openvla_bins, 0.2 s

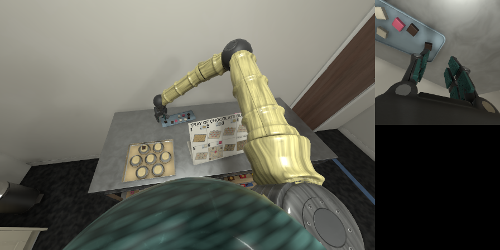R -211 -59 994, -17 38 91, -87 38 -33, 46. Base. Head -20 50. Camera 1626, 0 -64 -77

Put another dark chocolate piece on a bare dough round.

138 118 147 128 123 122 105 128 128 128 128 128
